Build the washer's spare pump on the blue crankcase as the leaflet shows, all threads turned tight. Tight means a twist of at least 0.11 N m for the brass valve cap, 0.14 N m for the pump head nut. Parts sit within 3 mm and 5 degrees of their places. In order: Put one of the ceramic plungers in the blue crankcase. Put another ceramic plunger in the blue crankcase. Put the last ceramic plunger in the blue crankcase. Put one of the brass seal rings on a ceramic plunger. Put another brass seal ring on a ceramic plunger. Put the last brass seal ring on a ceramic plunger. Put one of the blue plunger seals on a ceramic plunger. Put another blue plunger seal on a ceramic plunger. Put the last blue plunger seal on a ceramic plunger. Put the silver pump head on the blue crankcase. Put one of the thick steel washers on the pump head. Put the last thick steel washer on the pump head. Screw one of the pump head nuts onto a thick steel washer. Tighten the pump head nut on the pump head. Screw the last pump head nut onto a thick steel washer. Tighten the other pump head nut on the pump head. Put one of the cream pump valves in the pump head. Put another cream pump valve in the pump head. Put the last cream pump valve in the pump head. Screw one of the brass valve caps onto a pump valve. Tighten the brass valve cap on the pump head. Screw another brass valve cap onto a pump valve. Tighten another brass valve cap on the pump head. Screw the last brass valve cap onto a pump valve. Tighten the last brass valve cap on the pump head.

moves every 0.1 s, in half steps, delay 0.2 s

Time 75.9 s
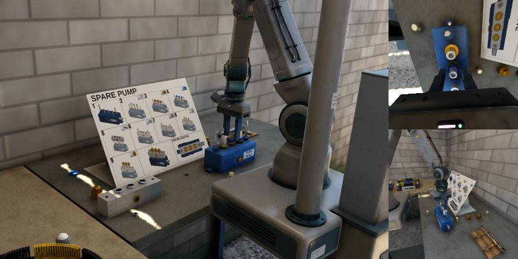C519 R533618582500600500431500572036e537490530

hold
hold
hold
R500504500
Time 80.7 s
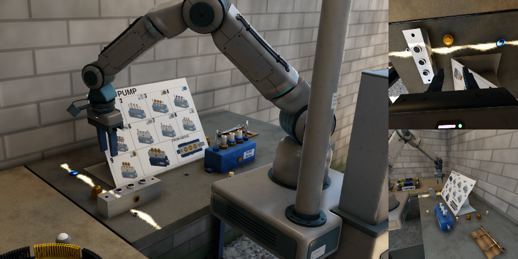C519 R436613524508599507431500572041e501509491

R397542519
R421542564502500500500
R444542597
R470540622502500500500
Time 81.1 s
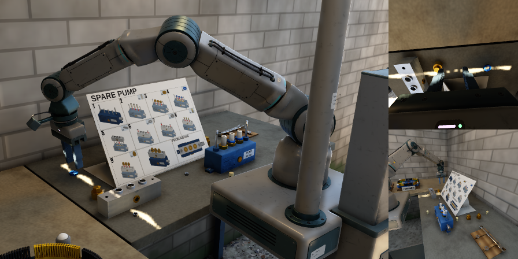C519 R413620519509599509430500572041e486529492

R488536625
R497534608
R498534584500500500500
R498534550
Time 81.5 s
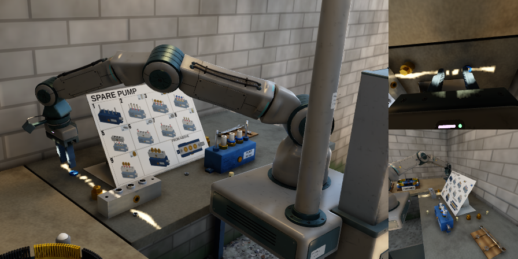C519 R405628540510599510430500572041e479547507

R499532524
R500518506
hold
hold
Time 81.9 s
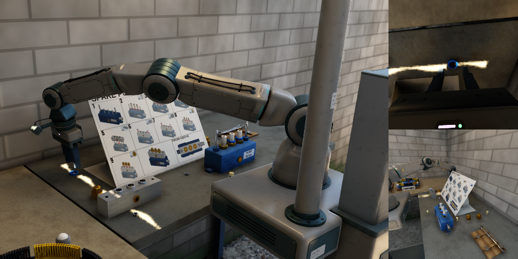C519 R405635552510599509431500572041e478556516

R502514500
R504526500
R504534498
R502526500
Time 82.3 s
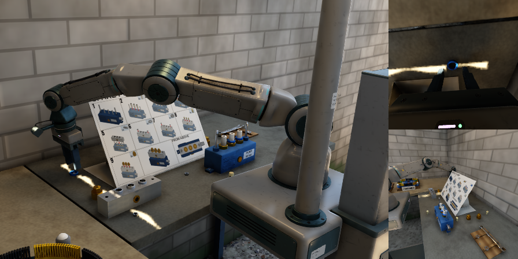C519 R405636552510599510431500572041e478557516

R502518500
R500508500
R500502500
hold
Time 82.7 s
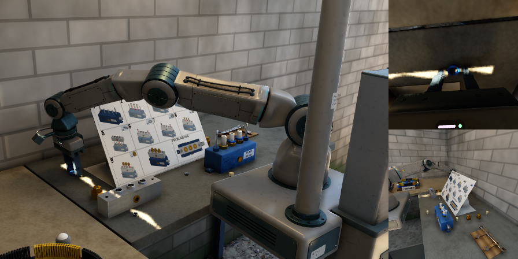C519 R405642552510599510431500572041e477559516

R500500500500500500474
hold
hold
hold
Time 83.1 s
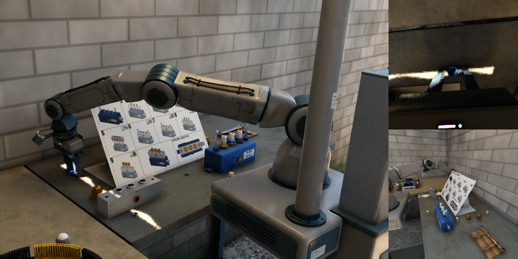C519 R405642552510599510431500572036e477559516

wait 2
R502480498
R504458492
R508430464
R515420431
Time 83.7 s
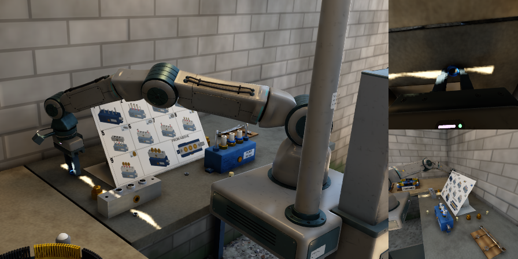C519 R405640552510599509431500572026e477559515

R521414401
R531420390
R553424397
R576426416
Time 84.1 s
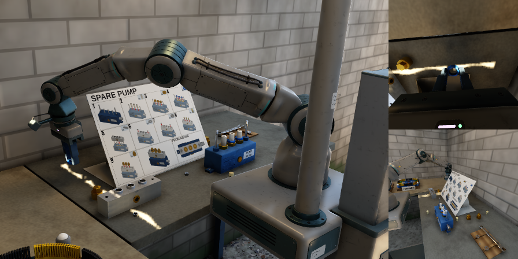C519 R409625537510599510430500572026e481542506

R604434455
R624444490
R633460528
R634470548
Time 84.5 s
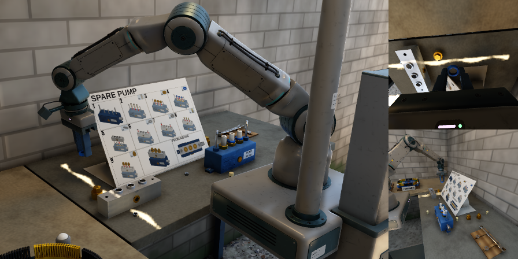C519 R425611523510599510430500572026e492519492

R631480564
R629486570
R628486574500502500500
R628486574
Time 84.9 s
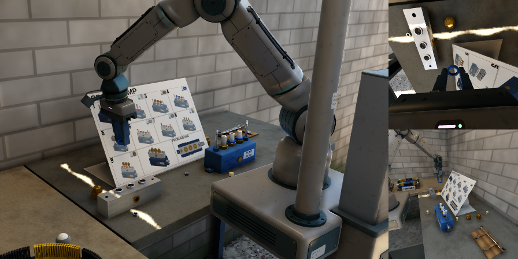C519 R451606532510599510430500571026e509501493

R627486572
R629488570500500498500
R627486570
R627486572
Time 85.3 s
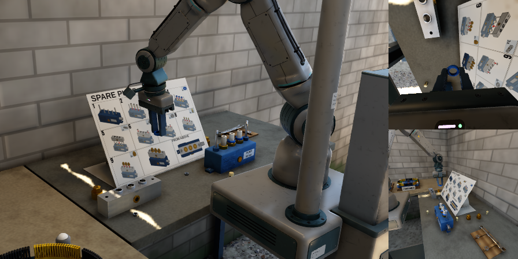C519 R477603547509599510431499572026e524491500

R627486572
R627488570
R625492568
R617498565
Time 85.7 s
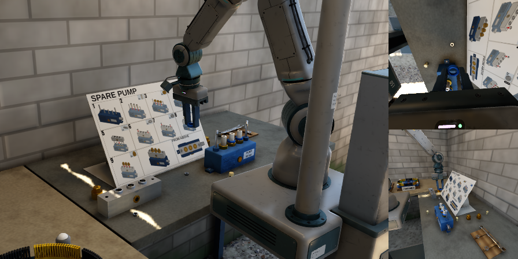C519 R502601561509599509430500572026e537485506

R597512554e511500520
R572524541
R539534522
R514534509
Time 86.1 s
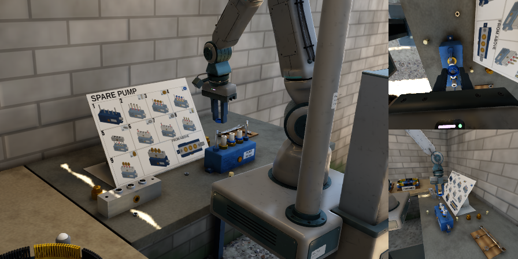C519 R523602573509599509430500572026e546482511

R502522500
R498508500
hold
R500500500
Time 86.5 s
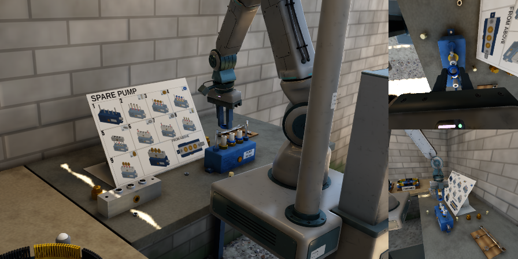C519 R526607575510599510431500572026e541484514

hold
R500510500
R500526500
R500538502
R500540502
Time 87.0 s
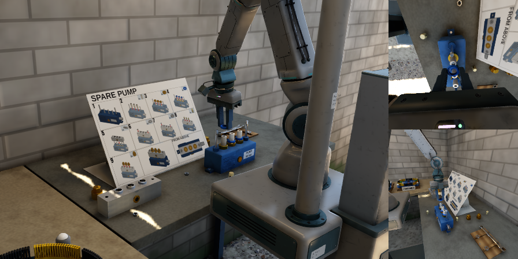C519 R526608575510599510430500572026e541484514

R500536500
R500536500
R498534500
R498540500
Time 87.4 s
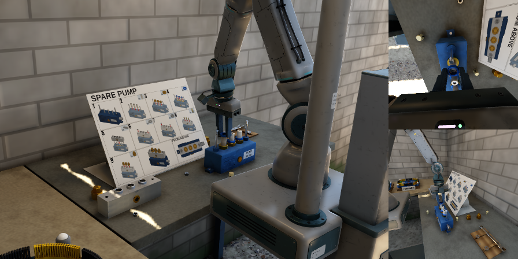C519 R526615576510599510431500572026e535487518

R498540500
R498538500
R498528498
hold
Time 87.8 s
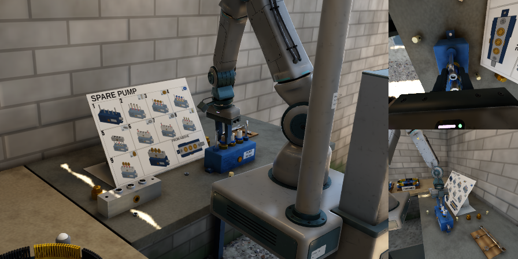C519 R526621576510599510431500572026e531490522

R500518500
hold
hold
R498510500498500498511
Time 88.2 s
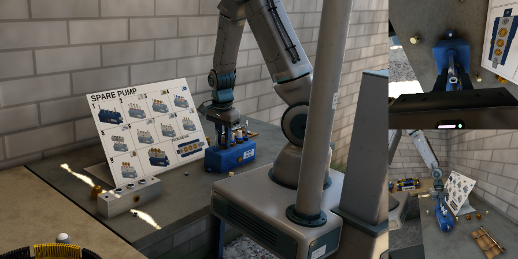C519 R526622576510599510430499572026e530491523

R498504500
R500500500
hold
hold
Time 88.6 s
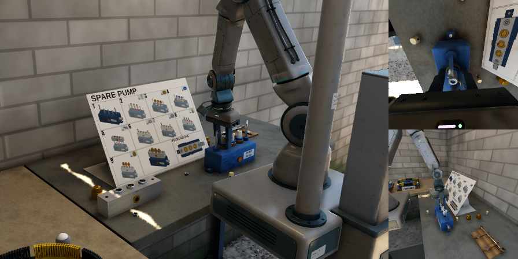C519 R526624575510599509430501572037e529492524

hold
hold
hold
R492490494
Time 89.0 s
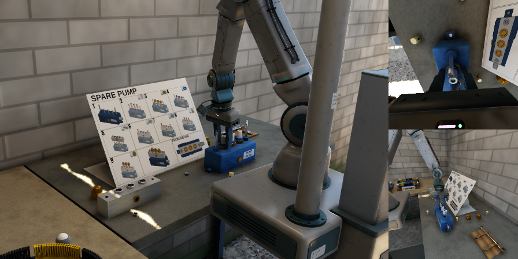C519 R526623575510599509430501572037e530491523

R481480483
R456480460500500502500
R433488435
R410496418498500502500
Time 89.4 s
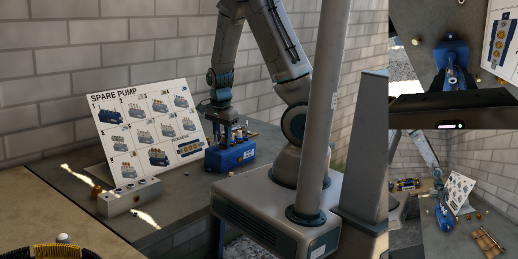C519 R524621574510599509430500572037e530490521

R400502407496498504500
R395506401494498506500
R395508401494498506530
R393510401494498506500
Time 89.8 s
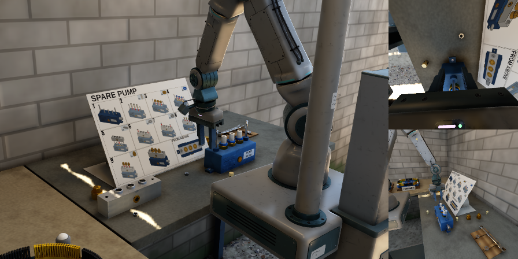C519 R509619559509599508430500572037e528489510

R393510401494498506500
R395510401492498506500
R395510401492498506500
R397510403494498506500
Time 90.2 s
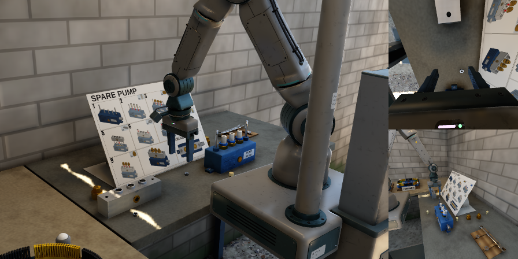C519 R488621539505600505429500571067e522491501

R400508407496498506500
R412508416496500504500
R427508431
R448506450498500502500
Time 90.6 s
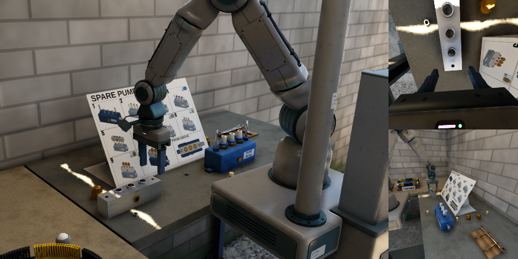C519 R468623520502600501428500570067e515496492

R466502468
R483500485
hold
hold
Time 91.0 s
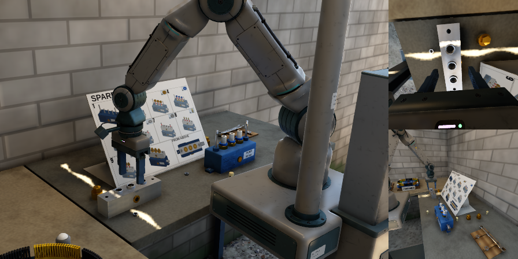C519 R457624508501600500429500570067e511500487

hold
hold
hold
R506520500
R510540500
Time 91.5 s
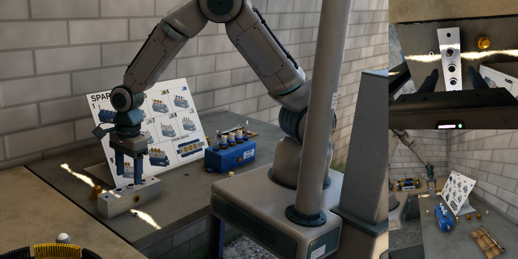C519 R456624508500600500429500570067e510501486

R510548500
R502540500
R500524500
R500512500
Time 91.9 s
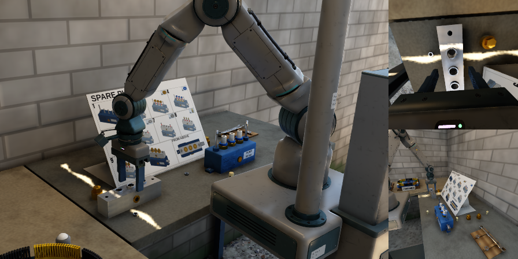C519 R457630508500600500429500570067e507503487

hold
hold
R500500500500500500467
hold
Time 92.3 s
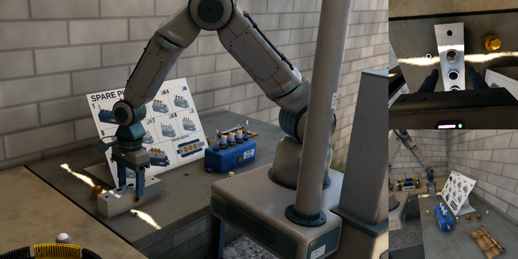C519 R457633508500600500429500570067e505505487

hold
hold
hold
hold
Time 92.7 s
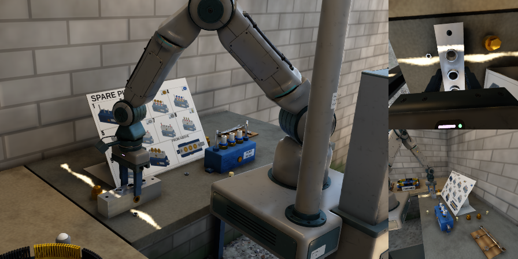C519 R457633508500600500429500570048e505505487

R510492506
R523482513
R539464524
R552446532
R566432539
R572430545500502500500
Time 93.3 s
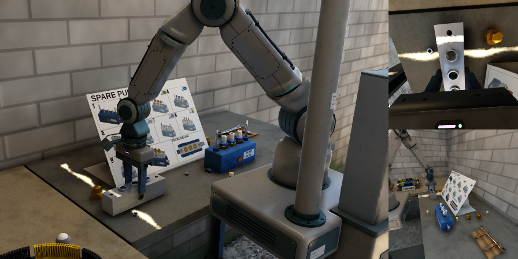C519 R461631510500600500428500570048e508502489

R576432549
R578438550
R580440550
R581442552
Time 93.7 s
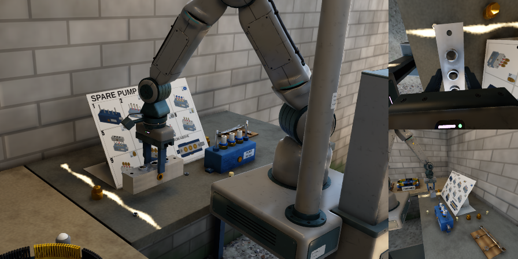C519 R474619518500600500429500570048e522492493

R583446556500502500500
R583450558
R583454560
R583456560
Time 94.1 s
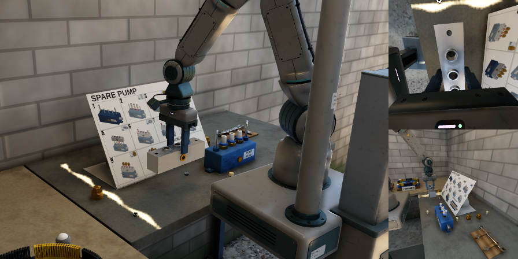C519 R490609529500600500429500571048e539484499

R583460562500502500500
R583464564
R583468568
R583470568
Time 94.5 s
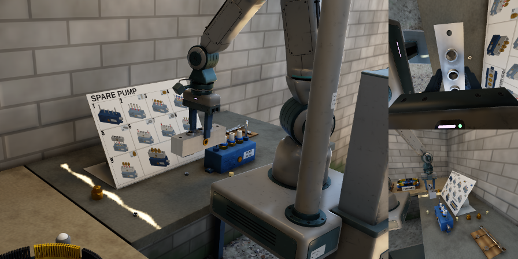C519 R506601541500600500429500571048e555480504

R583472568
R583474568
R581476568
R579478566500502498500
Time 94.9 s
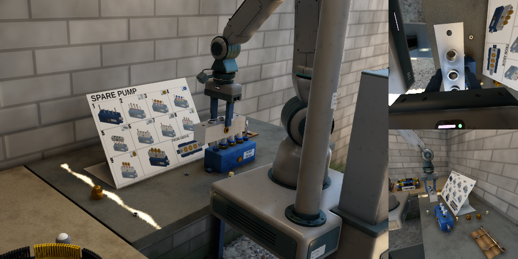C519 R523596554500600500430500571048e567479506

R569480559
R556482549
R540484536
R527488523
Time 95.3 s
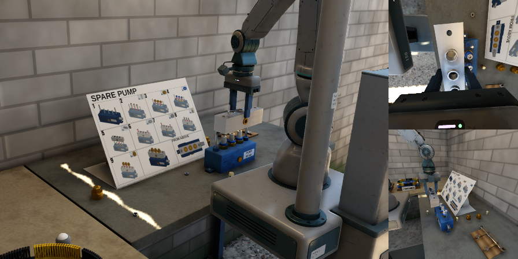C519 R538593567500600499430500572048e569479507

R513492511
hold
R500494502
hold
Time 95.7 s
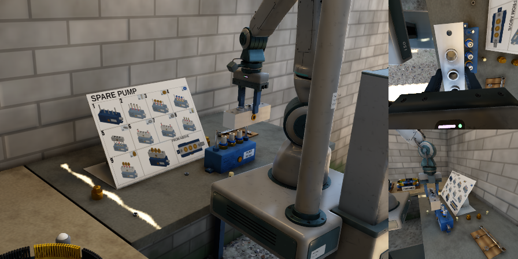C519 R544592572500600500430500572048e568479507

hold
R488500511502500500500
R475504523
R460512540502498502500e405512520
R454514546502498502500e397518525
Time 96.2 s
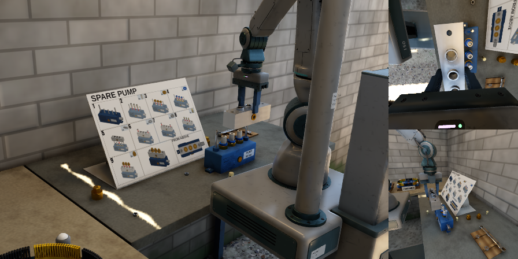C519 R543592573500600500430500572048e566479508

R462512542e419518524
R473506527502500500500
R489500515
hold
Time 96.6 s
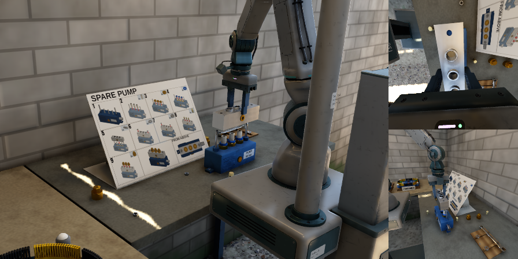C519 R535595581499600501430499571048e548482512

hold
hold
hold
hold
R500496498
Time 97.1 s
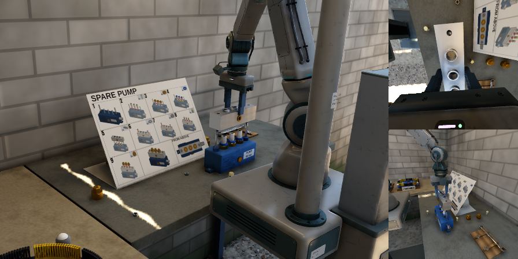C519 R533596582499600501430498571048e545483514

R500500498
R498504498
R500508500
R500508500
R502506500
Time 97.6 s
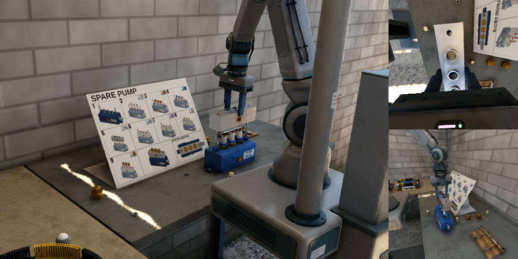C519 R533597582499600501430498571048e545483514

R500506500
R500506500
R500508500
R500506500
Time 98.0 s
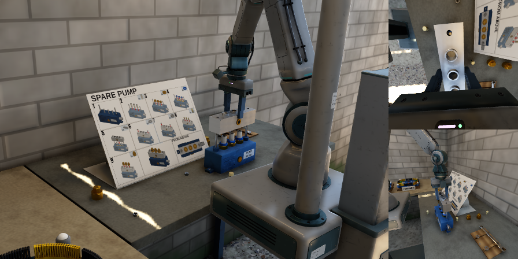C519 R533600582499600501430498571048e543484515

R500506500
R500506500
R500508500
R500508500
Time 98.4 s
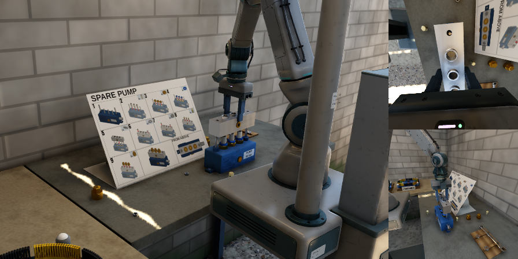C519 R533602582499600501430498571048e541485517

R500506500
R500506500
R500506500
R500508500
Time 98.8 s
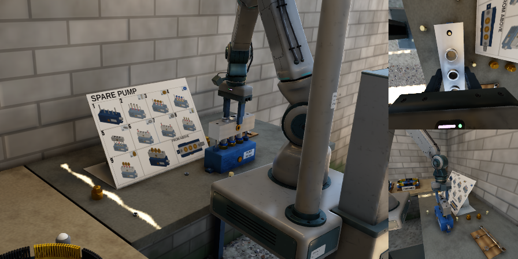C519 R533605582499600501430499571048e539486518

R500508500
R500506500
R500506500
R500506500
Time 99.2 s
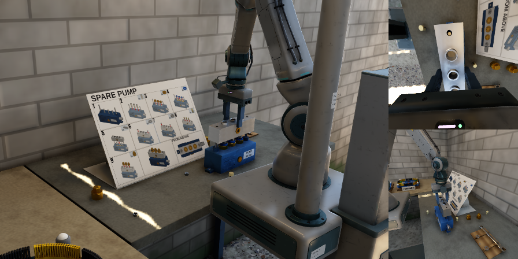C519 R533607583499600501430499571048e537487520

R500508500
R500508500
R500508500
R500506500
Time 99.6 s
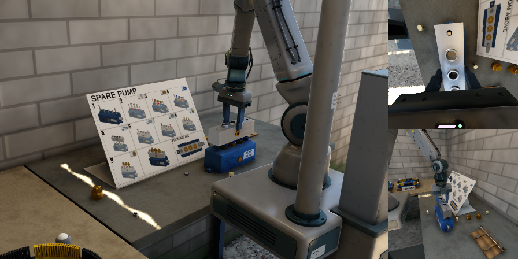C519 R533610583499600501430498571048e536488521

R500506500
R500506500
R500506500
R500506500
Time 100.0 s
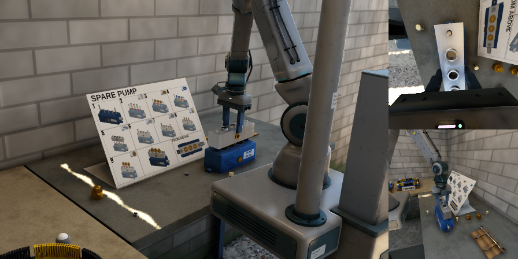C519 R533612583499600501430498571048e535489523

hold
hold
R500506500502498500516
R500502500
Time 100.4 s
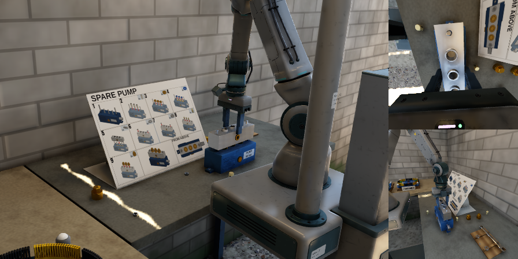C519 R533613583499600501430499572048e534489524

hold
hold
hold
R500498500
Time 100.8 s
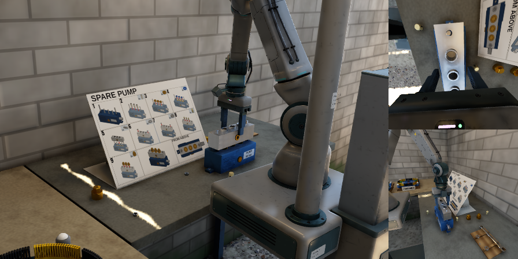C519 R533614583499600501430498571064e534489524

hold
hold
hold
R500480502
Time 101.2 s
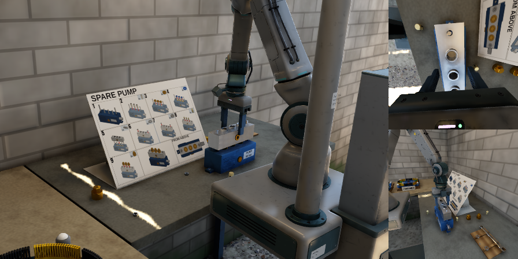C519 R533613583499600502429498571064e535489524

R502460510
R510446540
R520450575
R527466613
R532486633500500498500
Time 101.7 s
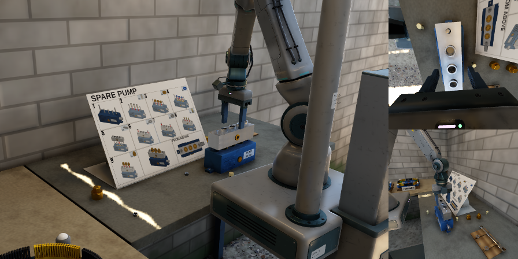C519 R534607585499600502429498571064e537487522

R537504640498500498500e463564606
R535516643498500498469
R534532639
R532548633
